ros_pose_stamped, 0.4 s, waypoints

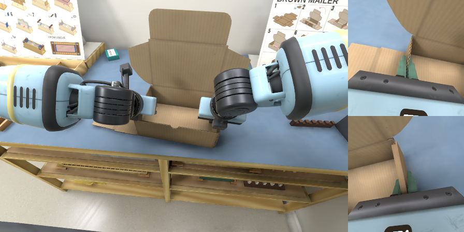R 518 -97 901, 44 -5 -89, -12 -99 0, 9. L 560 126 918, 74 -10 -66, -13 -99 0, 3. Base. Camera 202 6 1268, 66 5 -75, 8 -100 0
right_pose: {position: {x: 0.5175, y: -0.0969, z: 0.9005}, orientation: {x: 0.972, y: -0.057, z: 0.230, w: 0.012}}
right_gripper: {position: 0.0093}
left_pose: {position: {x: 0.5603, y: 0.1256, z: 0.9184}, orientation: {x: 0.911, y: -0.058, z: 0.408, w: 0.027}}
left_gripper: {position: 0.0026}
base: {forward: 0.0000, left: 0.0000, turn_left: 0.000}

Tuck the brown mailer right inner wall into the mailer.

right_pose: {position: {x: 0.5192, y: -0.0997, z: 0.9004}, orientation: {x: 0.974, y: -0.056, z: 0.219, w: 0.013}}
right_gripper: {position: 0.0072}
left_pose: {position: {x: 0.5458, y: 0.1281, z: 0.9341}, orientation: {x: 0.911, y: -0.058, z: 0.408, w: 0.027}}
left_gripper: {position: 0.0147}
base: {forward: 0.0000, left: 0.0001, turn_left: 0.000}
